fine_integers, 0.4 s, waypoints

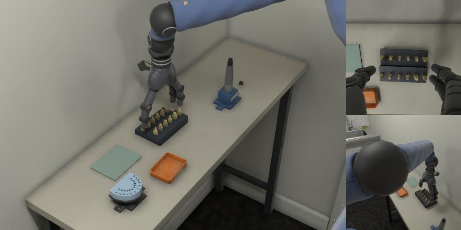R 866 -86 75, 1 1 -100, 17 -98 -1, 136, tips 0 -80 177, 15 78 179, -15 78 179. Base. Camera -181 795 1126, 59 -52 -62, -67 -75 0
86603,-8577,7454,-31201,-2739,-108,13563,0,-7992,17706,1517,7822,17866,-1517,7821,17859,0,0,0

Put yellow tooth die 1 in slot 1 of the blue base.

85462,-9010,9553,-31233,2672,-88,10763,0,-6864,17657,1517,5953,17814,-1517,5958,17802,-13,18,2
